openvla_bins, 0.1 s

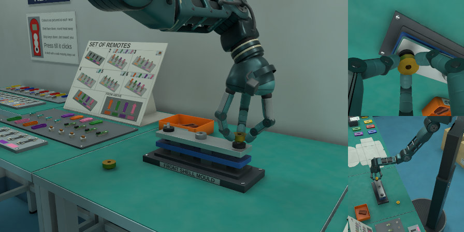R 139 38 690, -9 95 31, -75 -27 60, 22, tips 0 -18 149, 20 11 151, -16 9 150. Base. Camera 313, 0 -97 -25

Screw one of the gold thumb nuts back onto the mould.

128 128 127 128 167 138 52 128 128 128 128 128 127 128 128 128 128 128 128
